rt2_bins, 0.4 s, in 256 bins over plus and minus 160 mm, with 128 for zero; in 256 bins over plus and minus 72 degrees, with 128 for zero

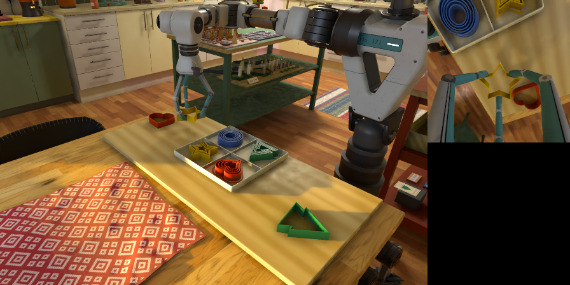R 438 -416 65, 0 0 -100, 68 -73 0, 61, tips 0 -36 199, 31 16 199, -35 21 200. Base. Camera 946 400 503, -52 -70 -50, -80 59 1

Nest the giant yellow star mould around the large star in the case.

0 160 204 133 128 128 136 188 128 128 128 128 128 128 128 128 128 128 128 128
